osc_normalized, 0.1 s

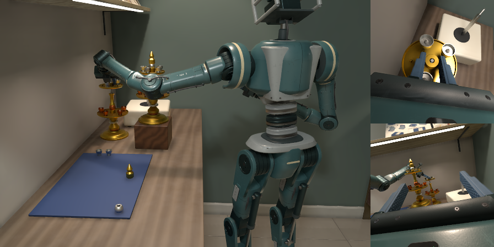R 305 75 306, 46 80 38, 87 -50 1, 110. L 524 642 290, 74 -21 -64, -27 -96 0, 28. Base. Camera -1060 800 577, 90 -32 -31, -33 -94 0

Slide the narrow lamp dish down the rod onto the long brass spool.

[0.000, 0.000, 0.000, 0.000, 0.000, 0.000, -1.00, -0.002, 0.001, -0.010, 0.000, 0.002, -0.021, 0.72, 0.000, 0.000, 0.000]
